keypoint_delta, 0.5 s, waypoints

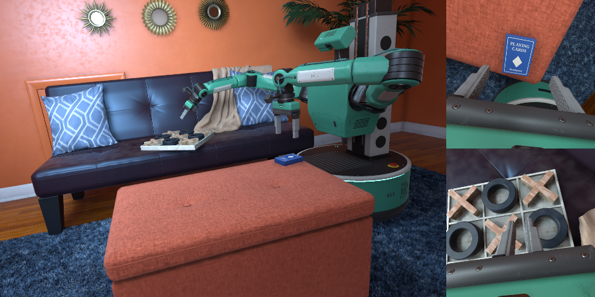R -276 246 1767, -64 74 19, 29 0 96, 16. L 226 249 1079, 0 100 0, -44 0 90, 96. Camera 788, -2 26 97, 100 9 0

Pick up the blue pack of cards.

R501501499499500499499500499 L499500500500500503504499495
